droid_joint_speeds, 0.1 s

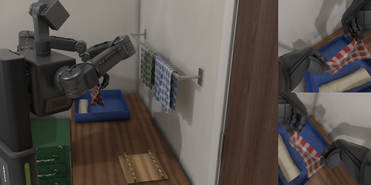R joints 110 -6 -107 92 82 -72 115, 444 157 200, -17 18 -97, 96 -18 -21, 2, tips 13 34 103, 17 48 104, 4 50 105, -11 46 102, -23 47 92. L joints 118 69 -122 109 99 -55 14, 483 278 200, -25 -4 -97, -88 42 21, 1, tips 14 -35 103, 17 -49 105, 3 -48 105, -10 -45 102, -23 -46 91. Torso joints 702. Base. Camera -570 -1298 781, 63 70 -33, 75 -66 2

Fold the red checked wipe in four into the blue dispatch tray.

[-0.33, -0.28, 0.19, -0.38, -0.17, -0.38, 0.08, 1.00, 0.000, 0.000, 0.000, 0.000, 0.000, 0.000, 0.000, 0.000, 0.000, 0.000, 0.000, 0.000, 0.000, 0.000, 0.000, -0.16, 0.00, 0.00, -0.26, 0.19, 0.04, -0.56, 1.00, 0.000, 0.000, 0.000, 0.000, 0.000, 0.000, 0.000, 0.000, 0.000, 0.000, 0.000, 0.000, 0.000, 0.000, 0.000, 0.006, 0.000, 0.000, 0.00]
